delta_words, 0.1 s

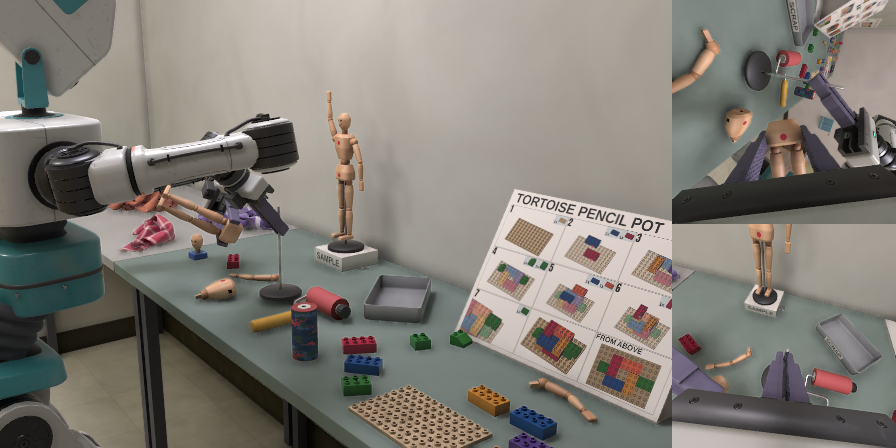R -131 411 1596, 49 76 44, 67 0 -74, 5. L -255 425 1633, 22 44 -87, 48 -82 -30, 59. Base. Camera 576, 0 24 97, 100 1 0

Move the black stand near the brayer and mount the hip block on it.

R up 2 tipaway 0 close 5 L left 1 up 1 tipaway 0 close 10 B500500500
